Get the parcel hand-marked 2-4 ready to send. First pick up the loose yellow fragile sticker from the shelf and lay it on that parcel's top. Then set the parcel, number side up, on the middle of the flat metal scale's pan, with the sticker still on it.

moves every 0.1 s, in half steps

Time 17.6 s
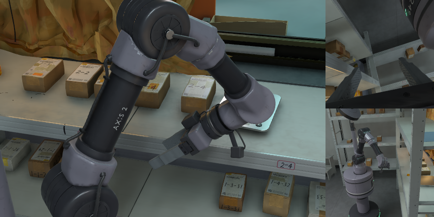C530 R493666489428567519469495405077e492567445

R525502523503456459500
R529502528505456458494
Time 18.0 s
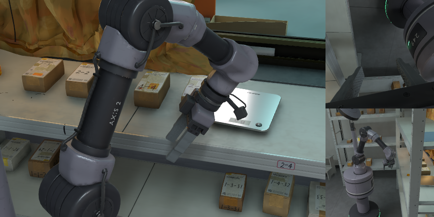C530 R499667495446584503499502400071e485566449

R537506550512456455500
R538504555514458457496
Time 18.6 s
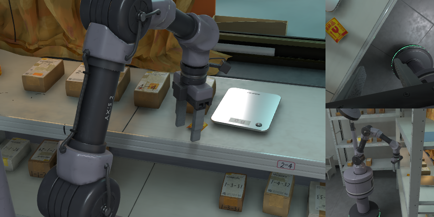C530 R512668518495600504552506415062e477565455

R527502591526458460500
R522502595528458461497
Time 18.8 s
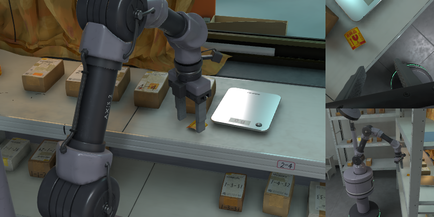C530 R514668528508599513566504425062e475565456

R515502591528462464500
R509502582528468468497
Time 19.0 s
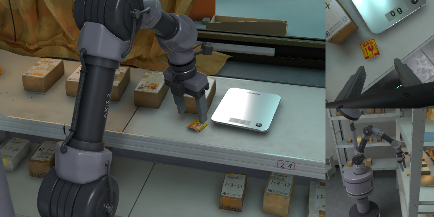C530 R516669538518595524576502436059e473565458

R505502558521476478497
R503500533513486487500
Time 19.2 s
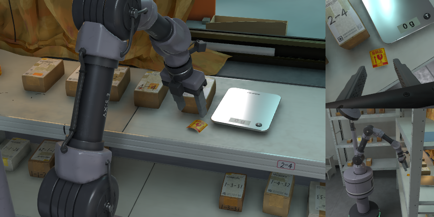C530 R516669544522592532581500442059e472566459

R501502513
hold
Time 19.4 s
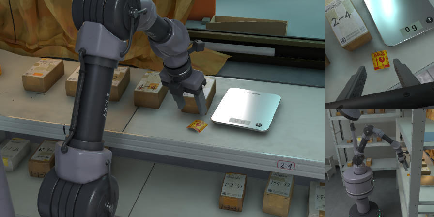C530 R516669545523591533582500443059e472566460

hold
hold
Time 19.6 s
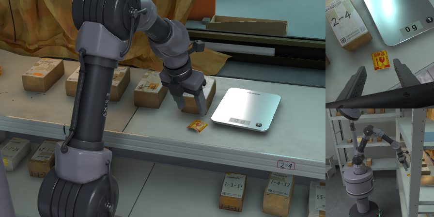C530 R516669545523591534582500443059e472566459

hold
hold
R503500499
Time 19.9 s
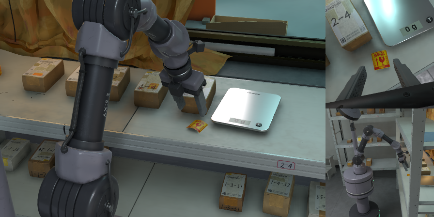C530 R516669545523591534582500443059e472566459

hold
R501502498
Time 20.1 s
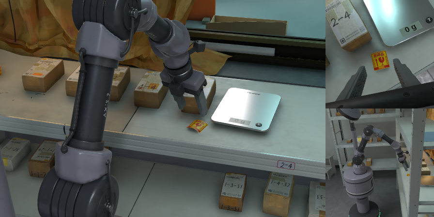C530 R516669545523591534582500443059e472566459

hold
R500500500
hold
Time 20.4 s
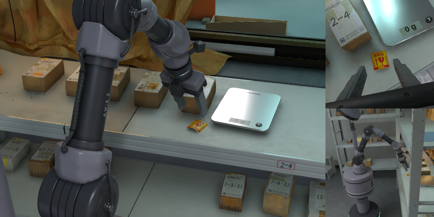C530 R516669545523591534582500443059e472566459

R504512505
R509532513500498500500
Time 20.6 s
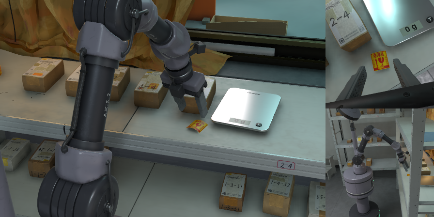C530 R517671545523591533582500443059e473566460

R513548520
R515554521
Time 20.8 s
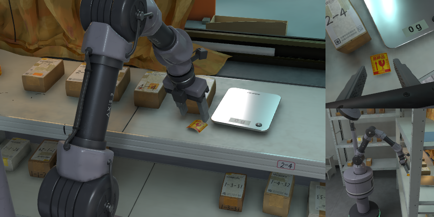C530 R518675547523591533582500443059e475569464

R514550519
R510538514
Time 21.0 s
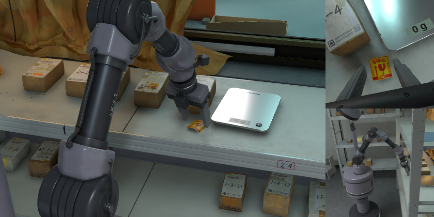C530 R520682550523591533582500443059e477571468

R506524509
hold
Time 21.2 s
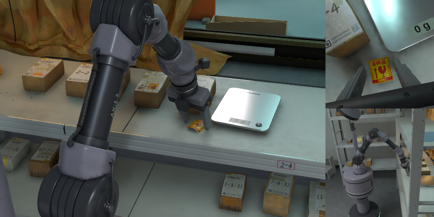C530 R520684551523591533582500443059e478573470

hold
hold
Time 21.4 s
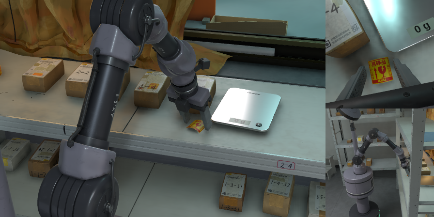C530 R520684550523591534582500443059e478573470

R500500500500500500460
R500500500500500500460
R500500500500500500460
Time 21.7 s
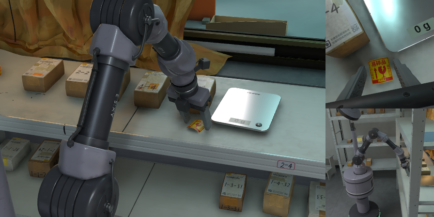C530 R520684550523591534582500443049e478573470

R500500500500500500460
R500500500500500500490
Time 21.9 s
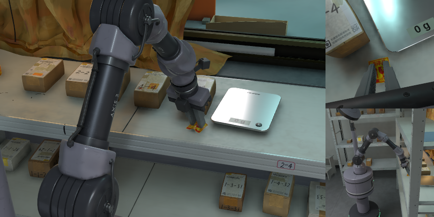C530 R520684550523591534582500443017e478573470

R500502500500500500495
hold
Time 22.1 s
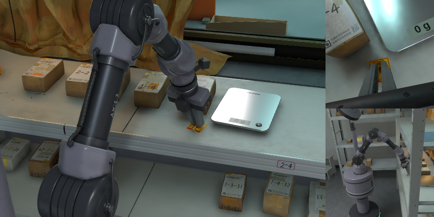C530 R520684550523591534582500443018e478573470

R500500500500500500482
hold
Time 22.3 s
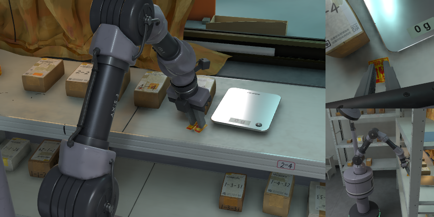C530 R520684550523591534582500443017e478573470

hold
hold
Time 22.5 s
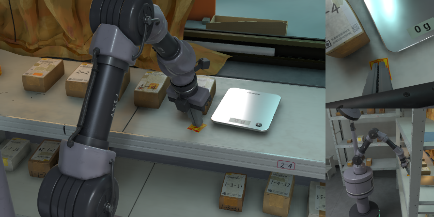C530 R520684551523591534582500443001e478573470

hold
R500488500
R500464500500498500500
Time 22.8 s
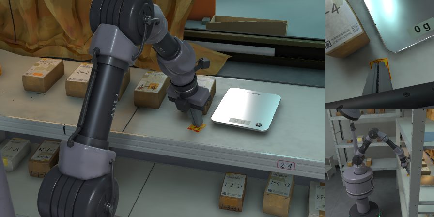C530 R520683551523591534582500443001e478573470

R501440503501494498500
R500426507501490498500
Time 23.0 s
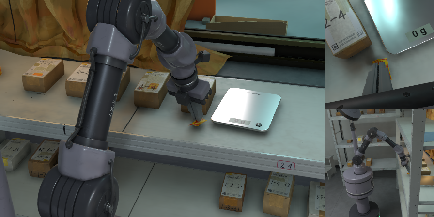C530 R520676551523591535583500445001e476571467

R500428512500488500500
R499440509502488501500
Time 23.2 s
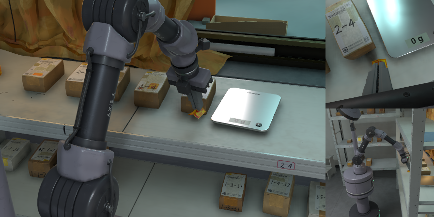C530 R520670551522591536585500448001e475569464

R500460507503490499500
R500482504
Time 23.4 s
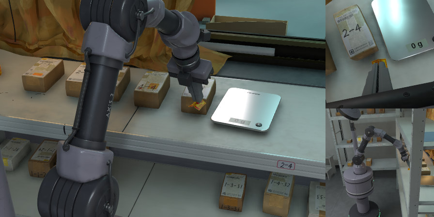C530 R520664552520590537587500451001e475568462

R499496502
R500500500
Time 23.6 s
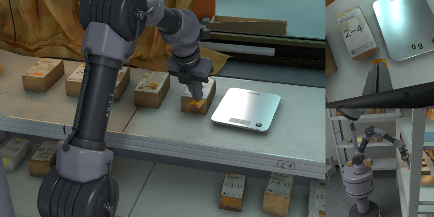C530 R520663553520590538588500452001e475568462

hold
R501502513500496500500
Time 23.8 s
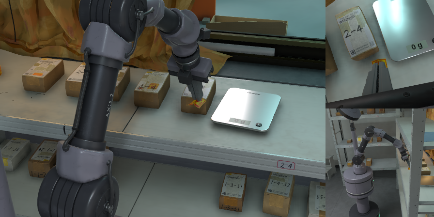C530 R520663553520590538588500453001e475567462

R503502535500492500500
R505502563501486498500
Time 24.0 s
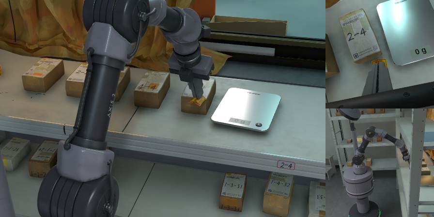C530 R521663558519590538590500456001e476569464

R507504585503482499500
R506504594503480499500
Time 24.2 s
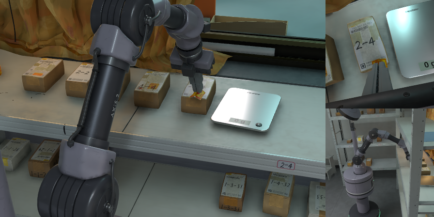C530 R521664568516590540593500463001e478573471

R505506589504480498500
R504510564506486499500
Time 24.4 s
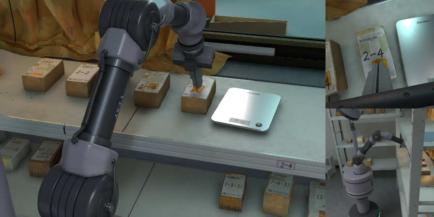C530 R522664577514590541595500469001e480579477

R504518534506492499500
R502518511
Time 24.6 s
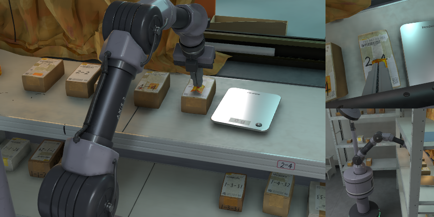C530 R522667579513590543596500471001e482582480

hold
hold
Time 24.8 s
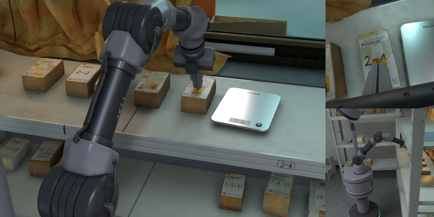C530 R522667579513589543596500471001e482582480

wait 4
R499500502
hold
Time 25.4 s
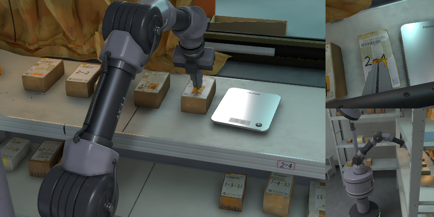C530 R522667579513589543596500471001e482582480

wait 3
R500500500500500500540
R500500500500500500540
R499500502500500500540
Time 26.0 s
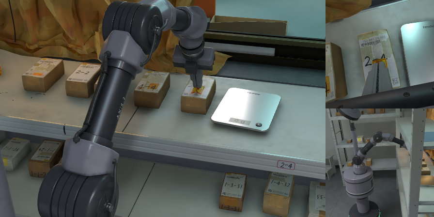C530 R522667579513589543596500471001e482582480

R499500502500500500540
R500500500500500500540
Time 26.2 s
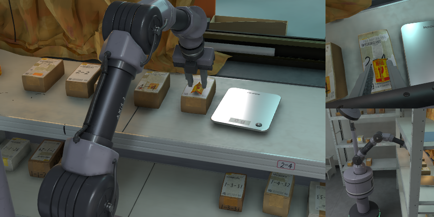C530 R522667579513589543596500471031e482582480

R500498500500500500540
R500498500500500500540
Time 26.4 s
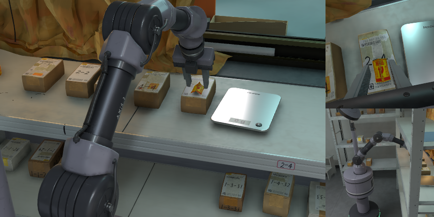C530 R522667579513589543596500471041e482582480

R500500500500500500540
R500502500500500500540
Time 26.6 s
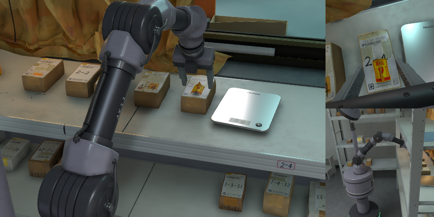C530 R522667579513589543596500471079e482582480

R500500500500500500531
R500500500
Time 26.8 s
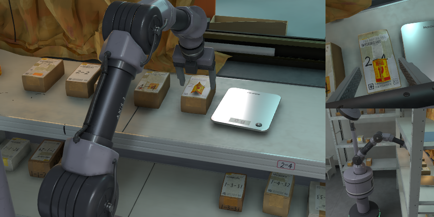C530 R522667579513589543596500471081e482582480

hold
hold
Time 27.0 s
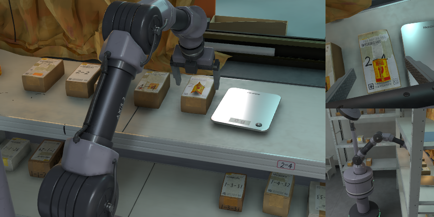C530 R522667579513589543596500471106e482582480

hold
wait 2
R503514507
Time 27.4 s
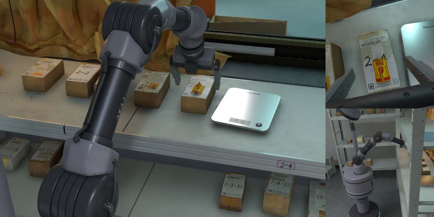C530 R522667579513589543596500471110e482582480

R505528515
R504534519
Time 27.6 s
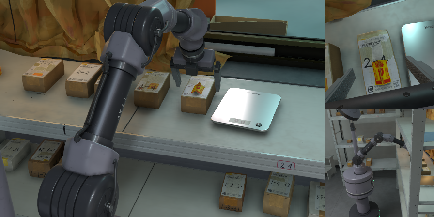C530 R522670581513589543596500471110e482584482

R505534518
R504532517
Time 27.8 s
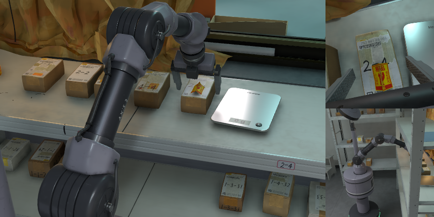C530 R523674583513589543596500471110e483587485

R505528515
R502516508
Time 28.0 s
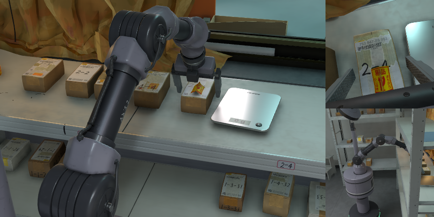C530 R523677585513589543596500471110e484590486

hold
hold
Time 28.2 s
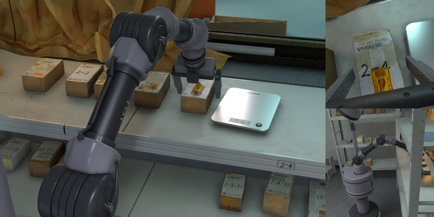C530 R523678585513589543596500471110e484590487

R500500500502500501460
R500500500500500500460
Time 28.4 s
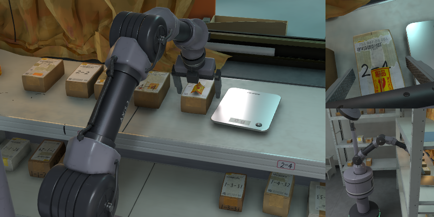C530 R523678585513589543596500471110e484590487

R500500500500500500460
hold
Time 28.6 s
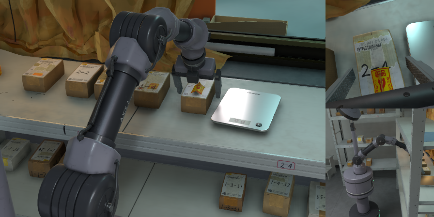C530 R523677585513589544596500471110e484590487

hold
R500500500500500500460
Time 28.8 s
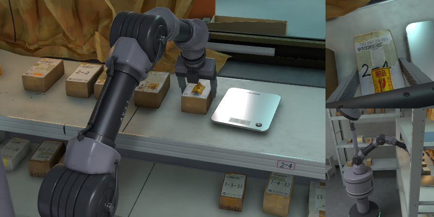C530 R523678585513589544596500471083e484590487

R500500500500500500490
R500500500500500500490
R500496500500500500490
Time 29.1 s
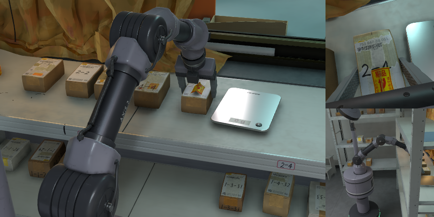C530 R523678585513589544596500471083e484590487

R500478500
R500458500
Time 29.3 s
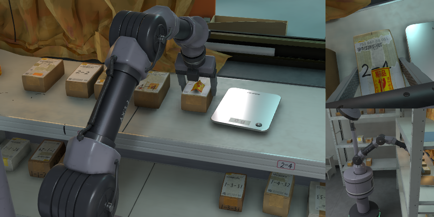C530 R523675585513589544596500471083e484589486

R500450500
R500454500
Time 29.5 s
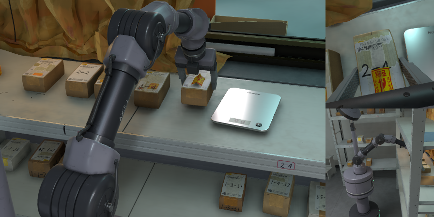C530 R523669585513589544596500471083e483588485

R500472500
hold
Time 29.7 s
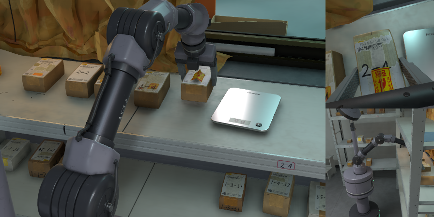C530 R523667585513589544596500471083e483587484

hold
hold
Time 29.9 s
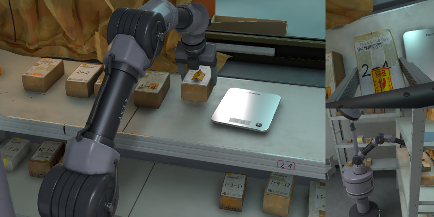C530 R524667585513589544596500471083e483587484

R525500490500502500500
R552500481500504500500
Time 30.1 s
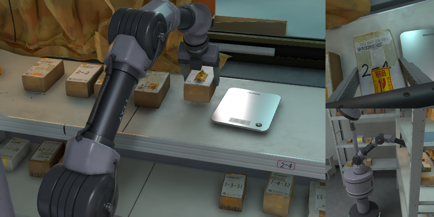C530 R525667584514589543596500471083e484587484

R578500472500508500500
R593500467500510500500
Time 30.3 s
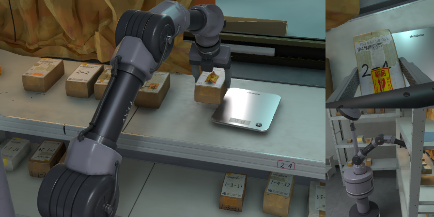C530 R534667581514589543595500468083e487588483

R599500464501510498500
R599502464501510498500
